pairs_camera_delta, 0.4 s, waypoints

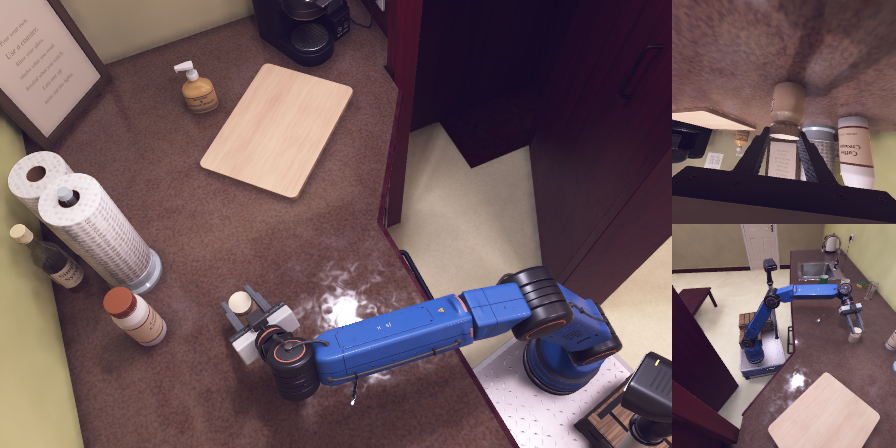R -213 166 1217, -51 -34 79, -79 55 -27, 50. Camera 2155, -5 -48 -87

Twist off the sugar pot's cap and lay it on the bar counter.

position x=-4 y=+10 z=+20 rotation rx=-1.6 ry=-4.3 rz=-10.0 grip=-10
